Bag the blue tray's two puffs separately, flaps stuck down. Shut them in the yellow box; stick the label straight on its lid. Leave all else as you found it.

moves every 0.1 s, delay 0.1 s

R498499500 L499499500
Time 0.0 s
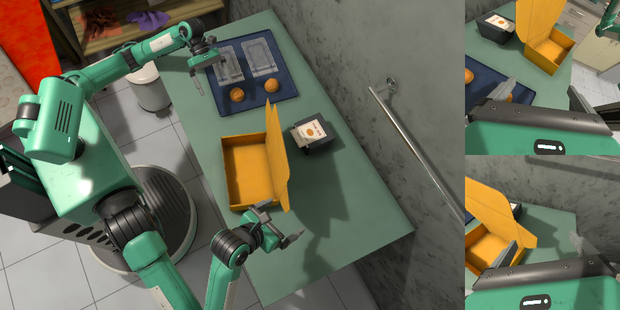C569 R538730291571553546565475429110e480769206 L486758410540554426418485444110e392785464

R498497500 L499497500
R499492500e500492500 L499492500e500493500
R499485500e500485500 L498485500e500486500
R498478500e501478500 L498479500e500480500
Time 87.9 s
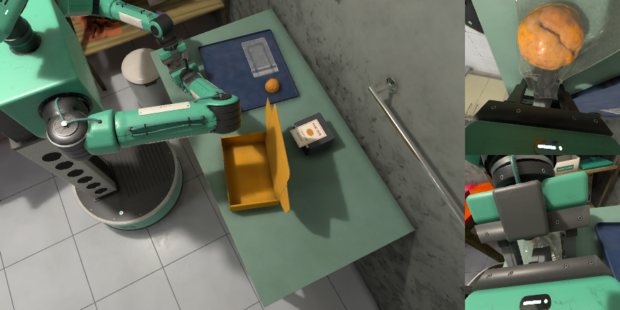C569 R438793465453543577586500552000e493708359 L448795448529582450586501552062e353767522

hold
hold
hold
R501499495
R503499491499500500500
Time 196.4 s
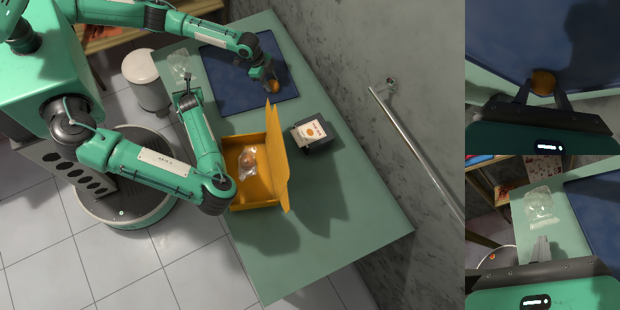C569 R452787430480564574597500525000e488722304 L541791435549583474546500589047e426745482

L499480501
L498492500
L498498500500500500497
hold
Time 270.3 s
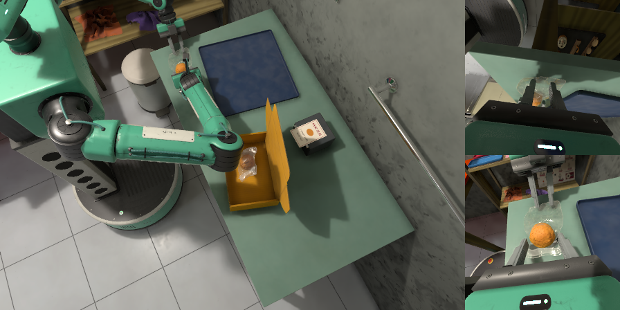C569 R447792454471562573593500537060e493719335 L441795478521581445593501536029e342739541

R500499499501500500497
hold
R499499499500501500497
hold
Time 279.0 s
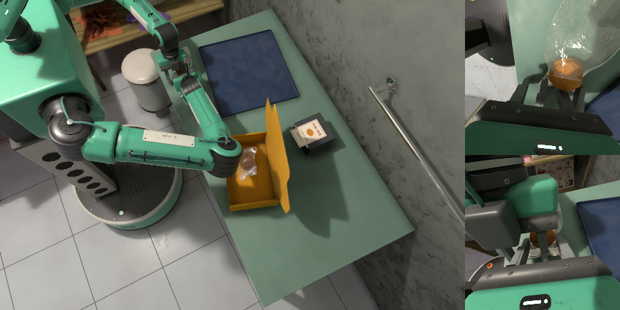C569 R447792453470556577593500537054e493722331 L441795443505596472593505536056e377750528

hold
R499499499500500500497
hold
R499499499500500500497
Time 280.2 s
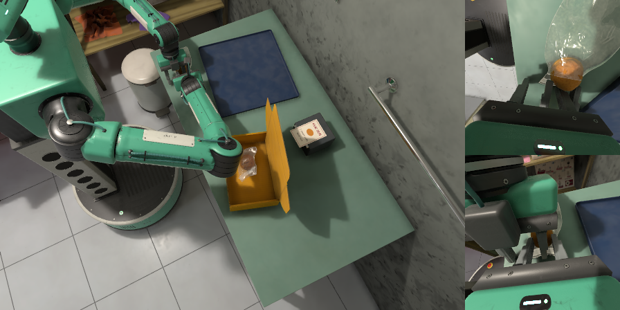C569 R447791453470556577593500537037e493722332 L441795443505596472593505536056e377750528

hold
R499500500500500500497
hold
hold
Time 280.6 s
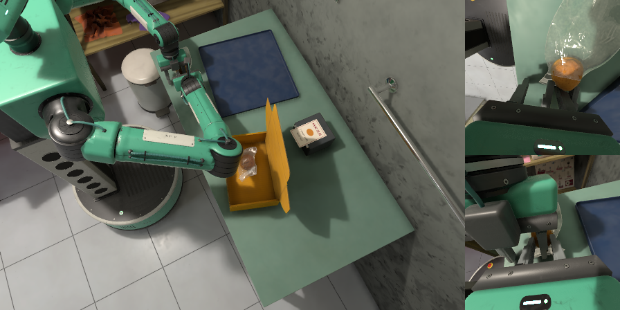C569 R447791453469556577593500537032e493722332 L441795443505596472593505536056e377750528

R499499499
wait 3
R498500501 L499502500499500500500
R498500502 L499501500497499499500
R498500503501500500500 L498501500495499499500
R498500504 L498501499494500499500
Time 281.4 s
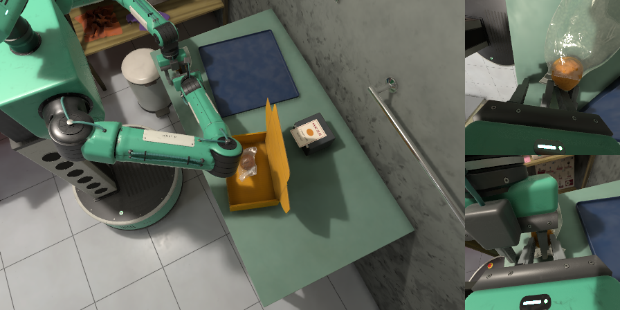C569 R447792453469556577593500537032e493722332 L441795443506595471593505536056e376750528

R497500504 L499501499495500499500
R497500504 L499501500496500499500
R498500504501500500500
R498500503
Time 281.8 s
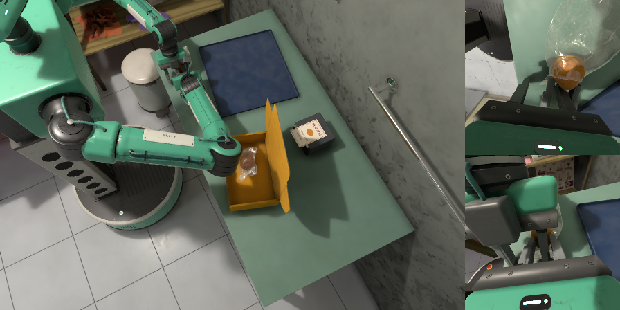C569 R446792455469555578593500537032e492724333 L441795443509593464593505536056e372750530

hold
R499500500
hold
hold
R500500500500500500497 L498502498498500500500
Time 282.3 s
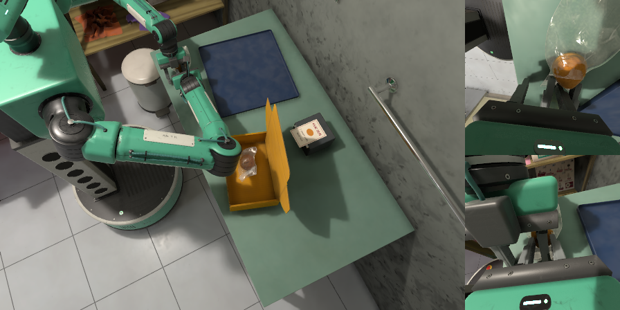C569 R446792456469555578593500537032e492725333 L441795443509593463593505536056e372750530

R500500500501500500496 L498502499497500500500
R500500500501500500509 L498502499496500500500
R500501500501500501497 L499502499497500499500
R500500500501500501497 L499502499498500500500
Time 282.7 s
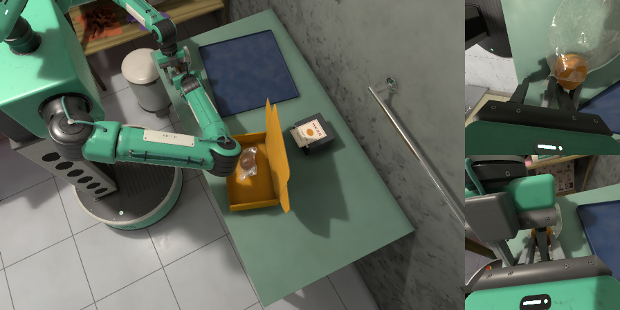C569 R446792456469554579593500537031e492725333 L441795443510591460593505536056e370750530

hold
R499500501
R498500503500500500497
R497500504501500500500
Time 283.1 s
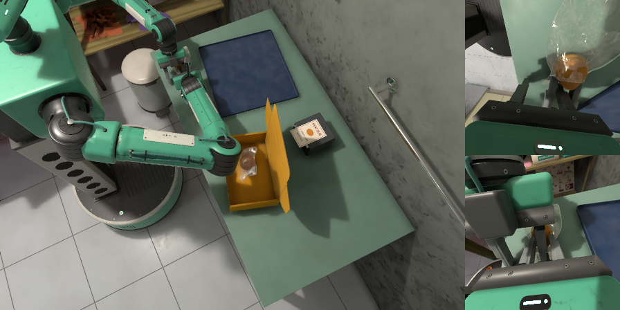C569 R446792457469553579593500537027e492725334 L441795443511591459593505536056e369751531

R497500505
R498500504
R498500503
hold
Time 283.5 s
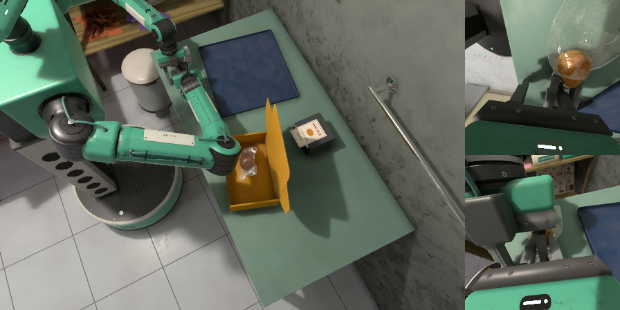C569 R446792458469552579593500537026e492726335 L441795443511591459593505536056e369751531

hold
R499499499 L500499500500500500500
hold
hold
R499500500
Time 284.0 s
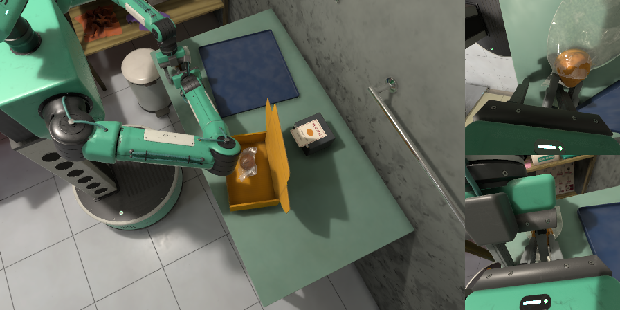C569 R445792458469552579593500537026e492727334 L441795443511591459593505536056e369750531

hold
L499500499
R499500499500500500510 L499499499
L498496499
R500499499500500500510 L498491500
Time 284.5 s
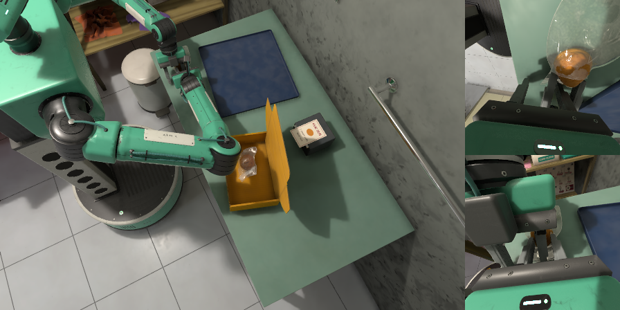C569 R445792458468552579593500537036e491727334 L441795443511591459593505536056e369750531

R500499499 L498485500
R500499498501501500500 L498481500500500501500
L498480501
L499480501
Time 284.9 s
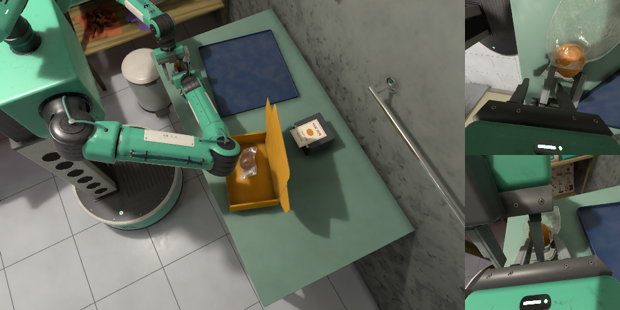C569 R446792458469551580593500536044e491727334 L440788444510591459593506536056e370749532

R501499495 L499482500501500500500
R503499489 L499486500
R505499485501500500500 L499492499
R505499484502500501490
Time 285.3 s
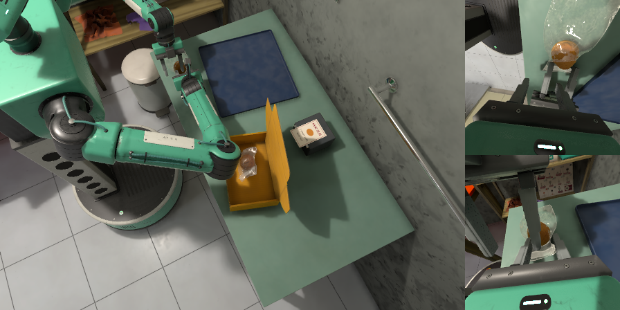C569 R447792454469551580593500536044e491726330 L440782444510591460593506536056e372746533

R503500488501500501490 L502499501501500500500
R501499493501500500490 L507500503501500499497
R500499496501500500490 L511501505501500499500
R500499496501500501490 L513501506502500498500
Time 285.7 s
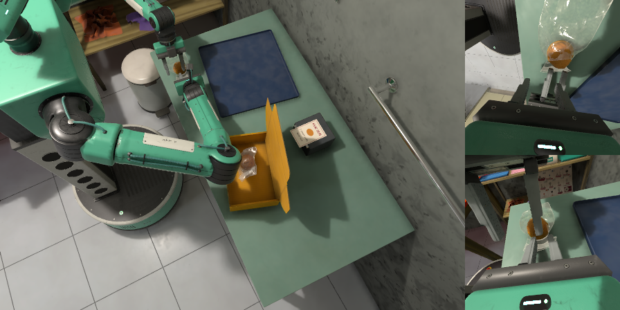C569 R449792451469549581593500536024e492725326 L443782445511591461593505536053e373745533

R500499497501500501490 L514502506502500498500
R500499499500500500494 L513503506502500498500
L509505504
L504507502501500499500
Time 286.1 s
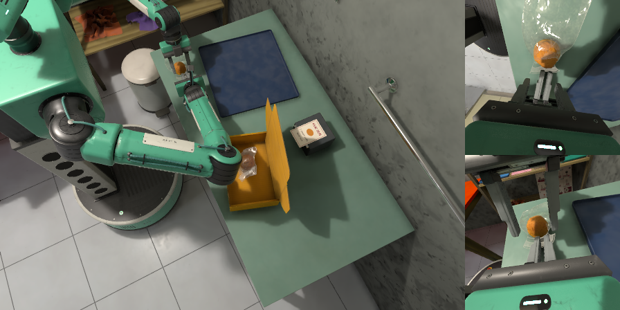C569 R449792450469549581593500536006e492724326 L448783448513592463593502536053e375745532

L500509500
L499509499501500500500
L499509499501500500500
L499507500501500500500
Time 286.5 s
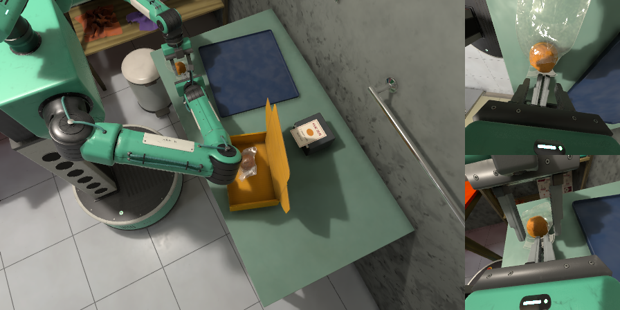C569 R449792450468549581593500536006e492724326 L449787448513592464593501536053e375746531

L499504500
hold
L500499499
hold
hold
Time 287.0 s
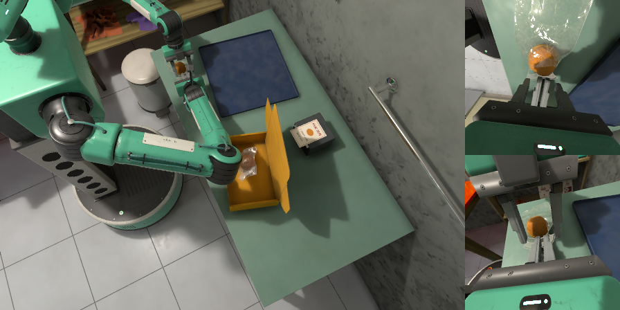C569 R449792450468549581593500536006e492724326 L449789448513593465593501536053e375747531

R498499499501500500500 L498499499501500500494
R497498499501500500494 L497500499501500500489
R496497498501500500500 L496500499501500500500
R496497498 L496500499501500501500
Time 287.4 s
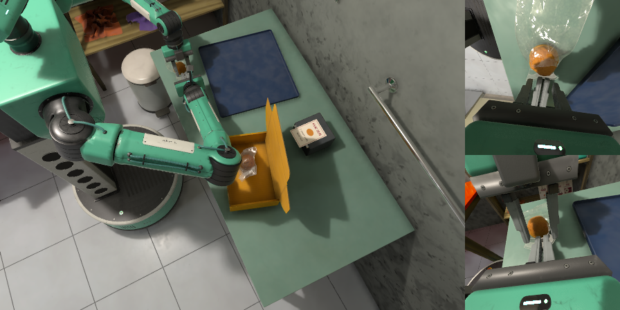C569 R448792450468548582593500536000e492724326 L448789448513593465593501536042e375747531

R496497498501500500500
R496498499
hold
R499499499
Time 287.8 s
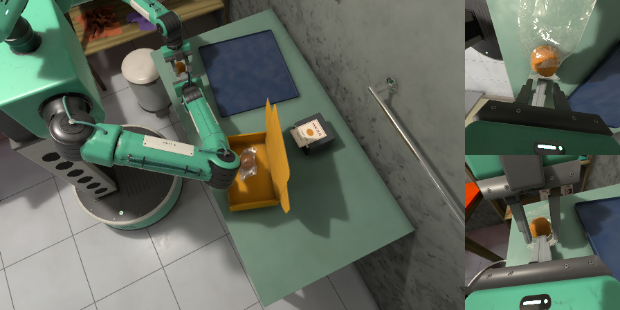C569 R447791449468547582593500536000e491726324 L448789448512593466593501536042e375747531

L499502499
L499505499
L499508500
L499510500
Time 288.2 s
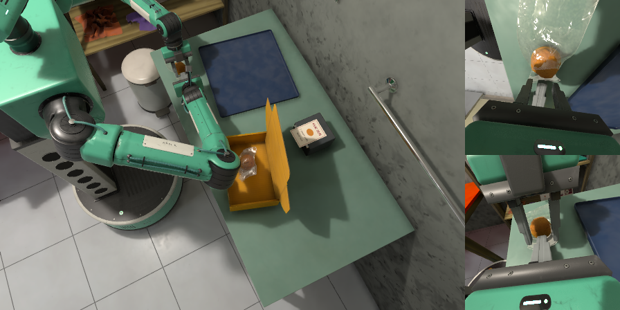C569 R447791449468547582593500536000e491726324 L448791447512593466593501536042e375748531

L499510500
L499508499
L499506499
L499504500
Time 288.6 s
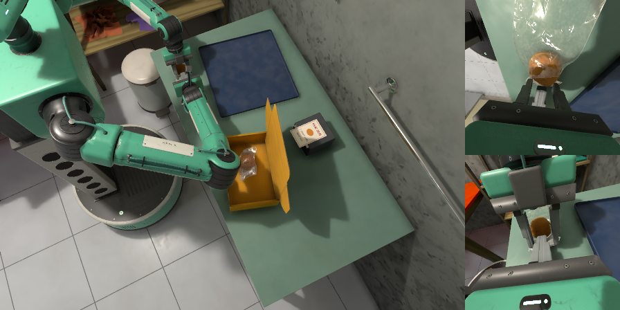C569 R447791449468547582593500536000e491726324 L447795447512593466593501536042e373749530

hold
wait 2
L500501499
L499502499501500499500
hold
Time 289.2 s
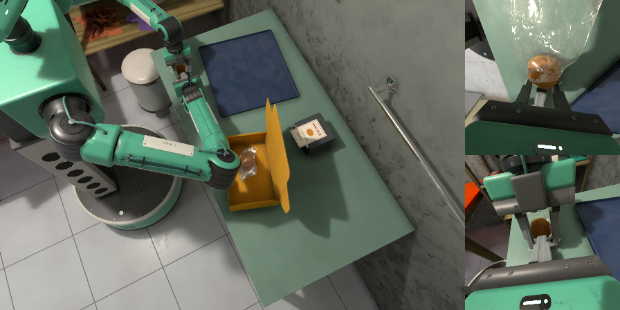C569 R447791449468547582593500536000e491726324 L448795448512593466593501536042e373749530

hold
hold
hold
L499501500500500500500
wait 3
R498499501 L499501500499500500500
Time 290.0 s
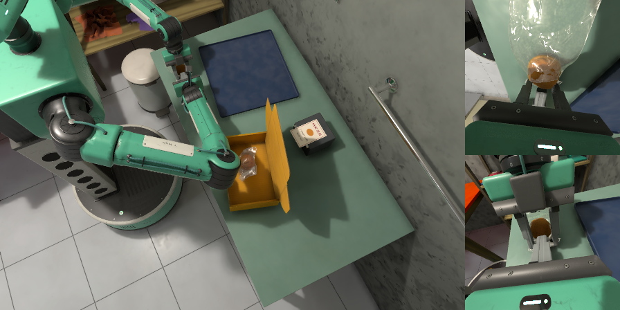C569 R447791449468547582593500536000e491726324 L447795448512593466593501536042e373749530

R498499503 L499501500498500499500
R497500504 L499501500498500499500
R497500505501500501500 L499501500497500499500
R497499505 L499501500497500499500
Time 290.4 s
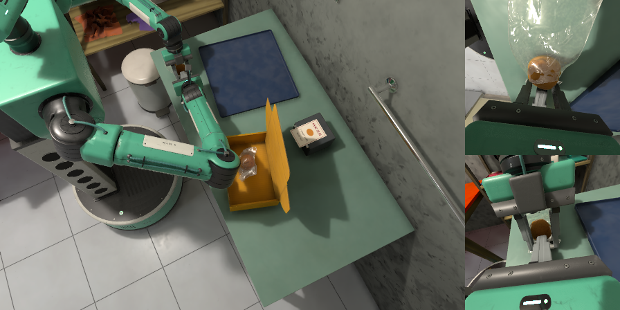C569 R447791451468547582593500536000e491727325 L447795448513592464593501536042e372750530

R497499505 L499502500497500498500
R497500505 L499502500497500499500
R497500505 L499502500498500499500
R497499505501500500500
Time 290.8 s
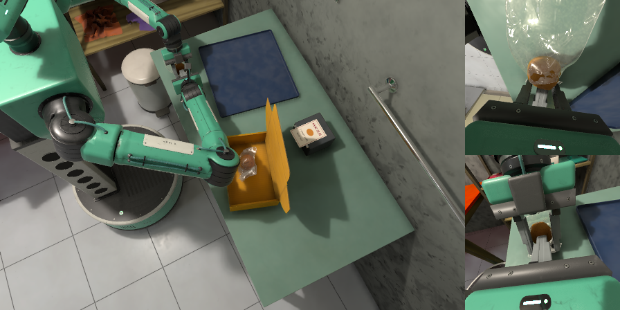C569 R446791453468546583593500536000e490728327 L447795448515590459593501536042e369750531

R497499505
R497500505
R498500504
L500502499500500500500
